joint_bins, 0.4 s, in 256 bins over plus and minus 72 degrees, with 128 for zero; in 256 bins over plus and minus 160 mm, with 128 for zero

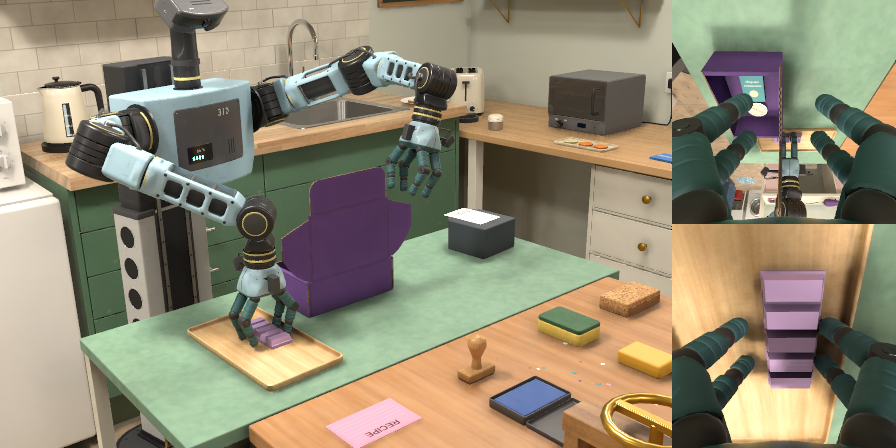R joints 103 42 -125 87 -78 65 142, 521 -250 19, -1 0 -100, 22 98 0, 57, tips 19 -36 131, 19 36 131, -19 36 131, -19 -35 131. L joints 113 21 -117 53 -42 84 12, 589 121 221, -8 -33 -94, 97 -23 0, 50, tips 19 33 131, 19 -33 131, -19 -33 131, -19 33 131. Torso joints 645. Base. Camera 1486 -1147 653, -62 72 -31, 76 65 -4

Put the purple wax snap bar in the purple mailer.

128 128 128 128 128 128 128 96 128 135 128 128 122 128 128 122 128 128 135 128 128 128 128 128 128 128 128 115 128 128 128 128 128 128 128 128 128 128 128 128 128 128 128 128
